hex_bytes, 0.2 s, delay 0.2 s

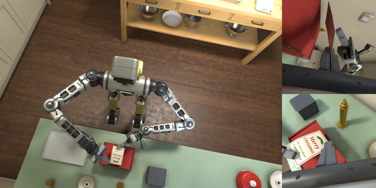R -112 1268 46, 57 70 -44, -59 -3 -81, 0. L -45 1291 130, -85 5 -53, -1 -100 -7, 0. Base. Camera 1428, 7 93 36, 100 -8 0

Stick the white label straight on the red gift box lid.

80974A98D800800800FFF81476380384D8007B6FFC800800800
